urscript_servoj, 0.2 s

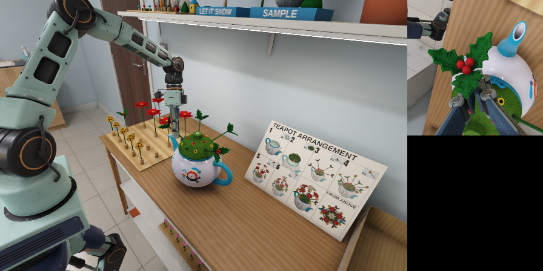R joints -44 42 -34 89 8 70 -124, 493 109 223, -18 -30 -94, 69 64 -34, 2. Torso joints 386. Base. Camera 136 -513 666, 54 65 -53, 78 -62 4
servoj([-0.7626, 0.7359, -0.5971, 1.5502, 0.1460, 1.2182, -2.1657])
rq_move(250)
set_torso([0.386])
set_base([0.000, 0.000, 0.0000])

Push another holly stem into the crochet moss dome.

servoj([-0.7642, 0.7353, -0.5967, 1.5512, 0.1460, 1.2182, -2.1640])
rq_move(230)
set_base([0.000, 0.000, -0.0002])
